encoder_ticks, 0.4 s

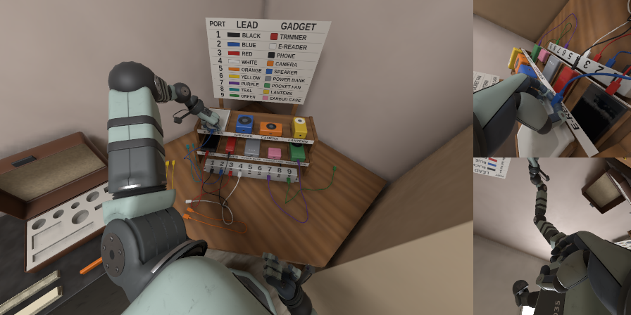R joints -6 28 130 111 23 -64 29, 229 7 1012, 12 1 99, -20 98 1, 14, tips 15 21 91, 14 58 92, 6 36 62, -9 34 55. L joints 136 42 -37 70 -58 -43 -75, 474 492 987, 17 10 -98, -46 89 1, 3, tips 17 -28 91, 16 -49 92, 6 -37 53, -8 -36 47. Torso joints 733. Base. Head 40 49. Camera 110 50 1463, 50 42 -76, 64 -77 0
1983,2372,3526,3316,2306,1321,2382,14,15,21,91,14,58,92,6,36,62,-9,34,55,3600,2524,1633,2848,1384,1554,1198,3,17,-28,91,16,-49,92,6,-37,53,-8,-36,47,733,0,0,2048,2504,2610

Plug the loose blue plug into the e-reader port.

1983,2371,3525,3316,2307,1322,2382,14,15,20,91,14,57,92,6,37,62,-9,34,54,3594,2529,1641,2837,1385,1549,1201,11,15,-21,91,15,-55,92,6,-36,56,-8,-35,49,733,0,0,2048,2503,2610
